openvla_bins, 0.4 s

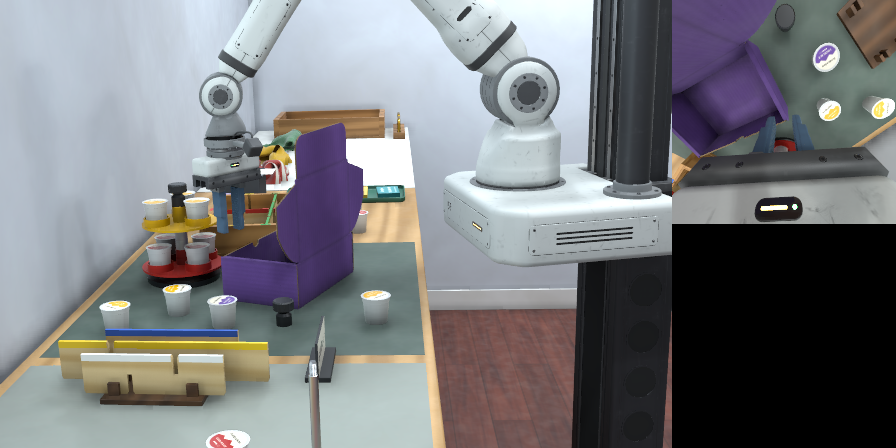R -182 0 1507, 4 97 25, -72 20 -66, 24. Base. Camera 509, -3 -97 -25

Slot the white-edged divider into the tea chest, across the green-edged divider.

116 151 56 127 94 120 55 128 128 128
